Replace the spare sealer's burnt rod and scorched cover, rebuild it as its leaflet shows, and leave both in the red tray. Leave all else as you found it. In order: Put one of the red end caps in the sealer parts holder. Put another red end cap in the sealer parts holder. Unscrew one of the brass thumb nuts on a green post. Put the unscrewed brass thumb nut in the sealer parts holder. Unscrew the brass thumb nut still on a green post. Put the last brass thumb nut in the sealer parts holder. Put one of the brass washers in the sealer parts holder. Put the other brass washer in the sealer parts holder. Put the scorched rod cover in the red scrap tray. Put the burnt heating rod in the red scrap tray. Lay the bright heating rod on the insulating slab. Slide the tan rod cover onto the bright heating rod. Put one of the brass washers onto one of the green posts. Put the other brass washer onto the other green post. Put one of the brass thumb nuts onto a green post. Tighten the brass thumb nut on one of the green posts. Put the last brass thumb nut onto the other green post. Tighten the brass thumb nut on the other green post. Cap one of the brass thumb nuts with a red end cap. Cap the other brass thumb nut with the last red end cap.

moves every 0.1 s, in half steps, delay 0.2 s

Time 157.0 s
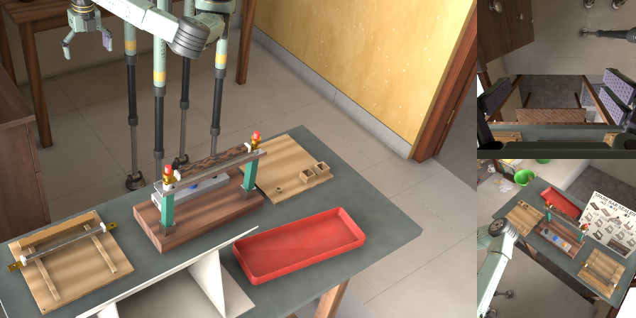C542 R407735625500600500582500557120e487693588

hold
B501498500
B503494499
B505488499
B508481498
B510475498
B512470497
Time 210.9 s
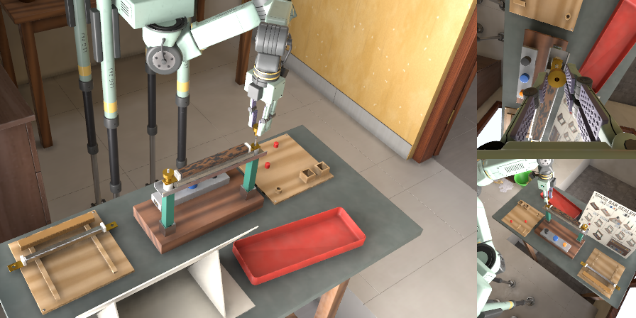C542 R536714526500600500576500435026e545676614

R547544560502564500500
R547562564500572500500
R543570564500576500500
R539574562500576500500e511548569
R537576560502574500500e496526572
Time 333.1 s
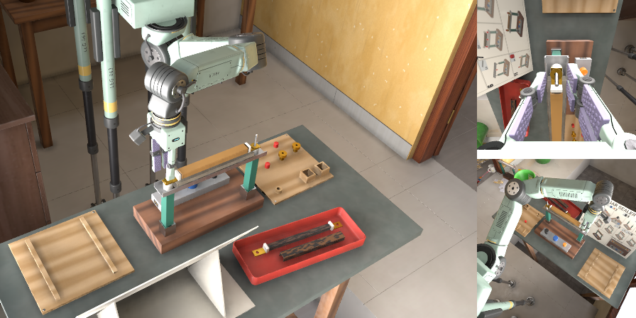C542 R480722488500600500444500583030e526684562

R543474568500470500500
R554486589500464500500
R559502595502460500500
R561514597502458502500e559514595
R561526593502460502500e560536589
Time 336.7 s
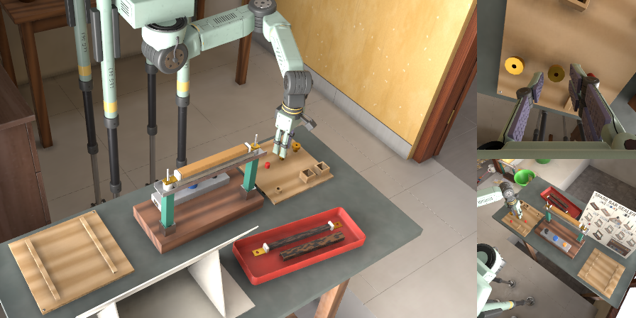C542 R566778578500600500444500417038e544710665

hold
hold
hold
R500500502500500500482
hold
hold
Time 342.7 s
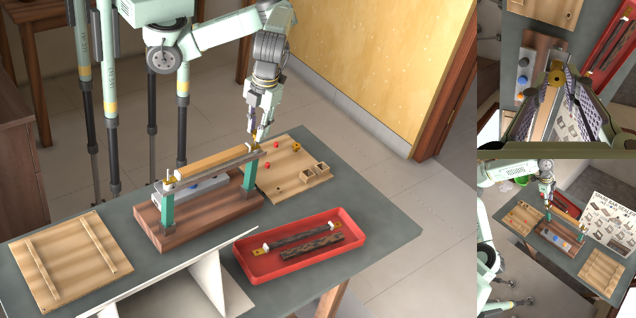C542 R536720526500600500577500436025e547680613

R500510500
R500510500
R500512500
R500510500
hold
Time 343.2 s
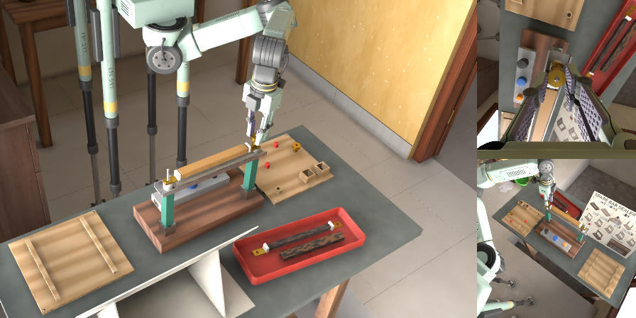C542 R536723526500600500577500436025e548681614

R500498500
hold
hold
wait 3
R500498500500550500500
R500498500500598500500
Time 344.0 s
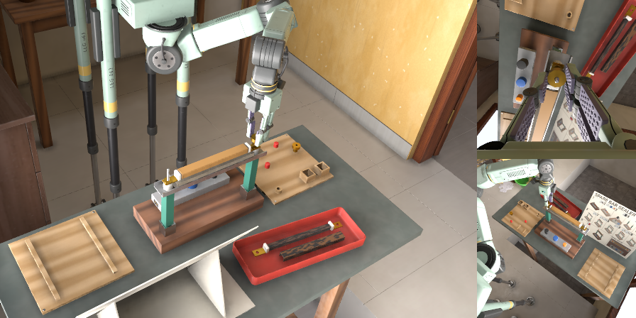C542 R536724526500600500577500436025e548681614

R500498500502618500500
R500498500502618500500
R500498500500622500500
R500498500500620500500e504512494
R500498500500620500500e500498500
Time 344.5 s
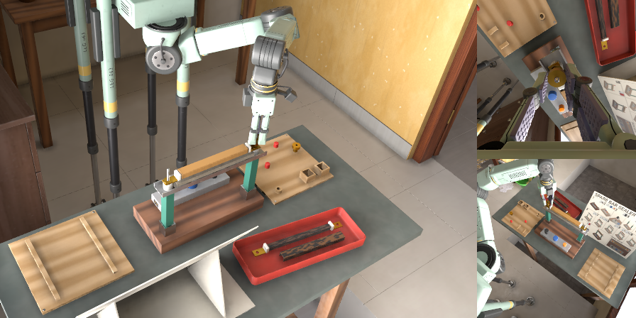C542 R536724526500600500498500400025e551689611

R498498500500622500500e500498500
R500498500500622500500e500500498
R500498500500622500500e500502500
R500498500500620500500e496492502
R498498500500622500500e498496500
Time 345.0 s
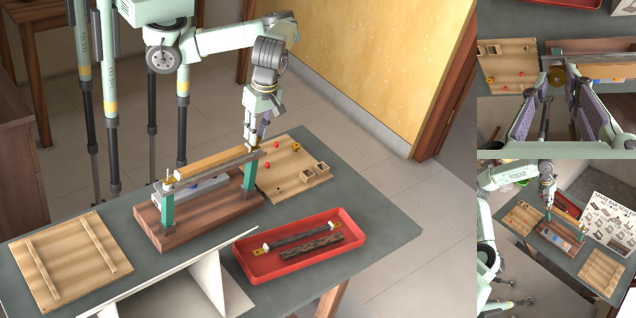C542 R536724526500600500410500456025e552691610

R500498500500620500500e498496500
R500498500500620500500e502504496
R500498500500622500500e500498500
R500498500500622500500e500502498
R500498500500620500500e498496500
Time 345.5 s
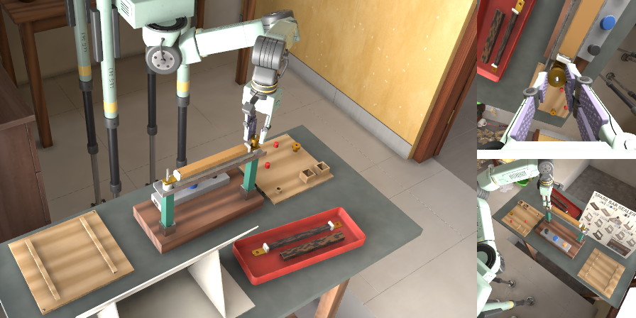C542 R536724526500600500421500561025e552691610

R500498500500622500500e500502498
R498498500500620500500e500498502
R498498500500622500500e502504498
R500498500500620500500e498494500
R500498500500622500500e500502498
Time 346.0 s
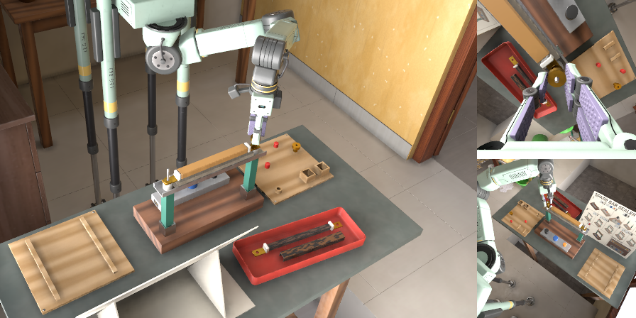C542 R536724526500600500518500598025e552691610

R500498500500620500500e498494502
R500498500500612500500
R500498500500570500500
R500498500500526500500e500502498
hold
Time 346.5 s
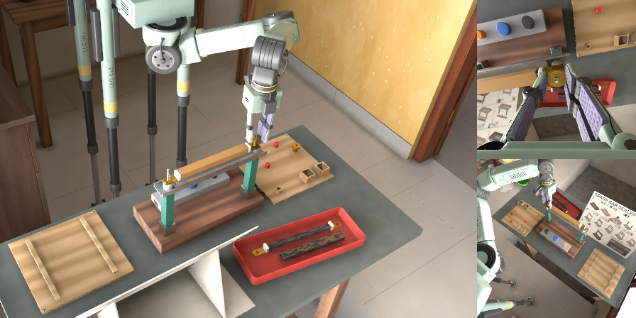C542 R536724526500600500594500534025e552692610

hold
R500498502500500500510
R500498500500500500509
hold
R500500500
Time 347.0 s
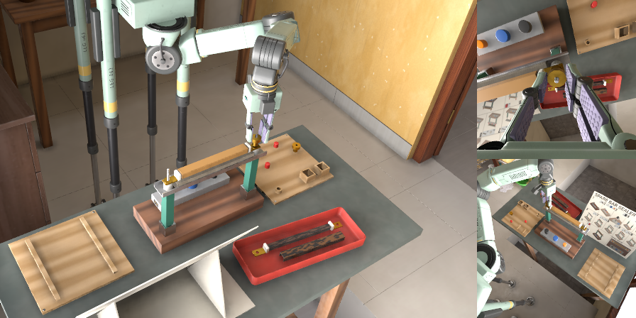C542 R536724526500600500596500529030e552692610

R500500500500492500500
R500500500500452500500
R500500500500408500500
R500500500500386498500
R500500500498384500500e481454517
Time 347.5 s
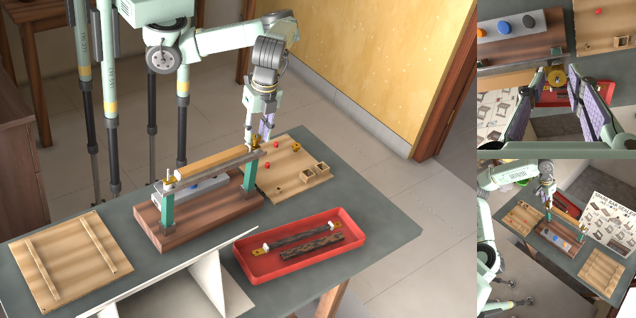C542 R536724526500600500586500551035e552691610

R500500500498380500500e487472511
R500498502500378500500e492484506
R500500500500380500500e500500500
R500500500498382500500e498494504
R500500500498380500500e502502502
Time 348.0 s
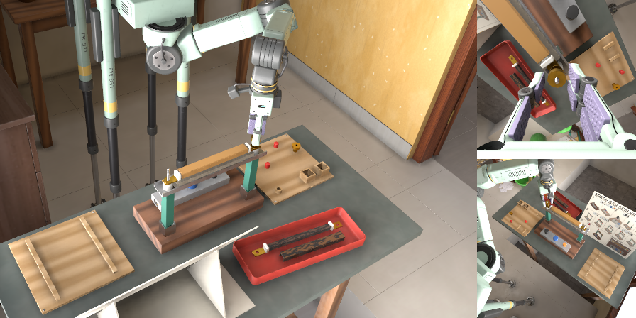C542 R536724526501600500496500600035e548682613

R500500502500382500500e500500500
R500500500500380500500e500502498
R500500500500380500500e500502500
R500500500498382500500e500498502
R500500500498380500500e502504500
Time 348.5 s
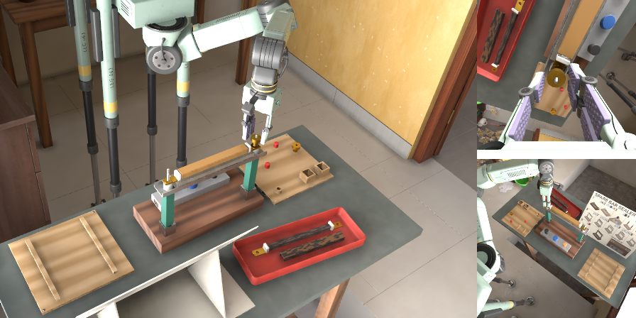C542 R536724526500600500410500543035e548682613

R500500500500380500500e500500500
R500500500500380500500e500502498
R500500500500380500500e500500498
R498500500500382500500e500498500
R500500500500382500500e502502498
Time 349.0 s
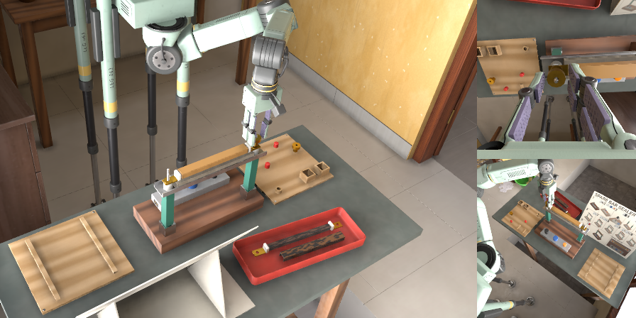C542 R536724526500600500421500439035e548682613

R500500500500380498500e498498502
R500500500498380498500e500502500
R500500500498380500500e500500500
R500500500500382500500e500500500
R500500500500386500486
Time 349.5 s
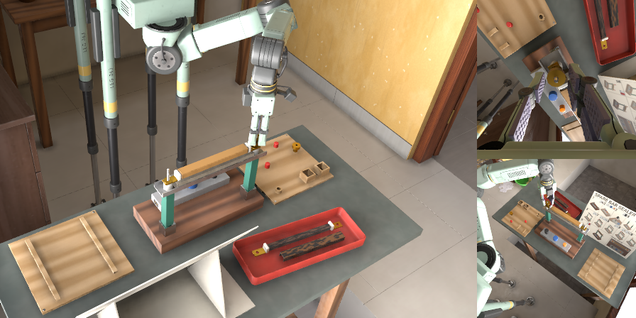C542 R536724526501600500517500401035e548682613

R500500500500428500500
R500498500500472500500
R500500500
hold
hold
